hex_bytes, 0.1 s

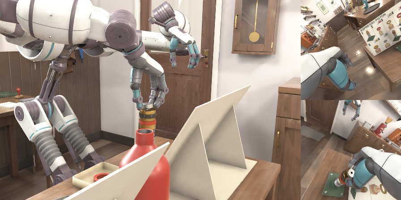R -6 197 899, 0 100 1, 74 -1 67, 37, tips 21 29 153, 33 86 155, 9 87 155. L 144 109 1300, 0 100 0, -83 0 55, 60, tips 21 -18 154, 30 -98 155, 6 -98 154. Base. Camera 408, 0 20 98, 100 -1 0

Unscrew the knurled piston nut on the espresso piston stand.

800800800800800800B477FF8138008007E78008007E28028008008008008008007F7800800800800800800800800800800800800
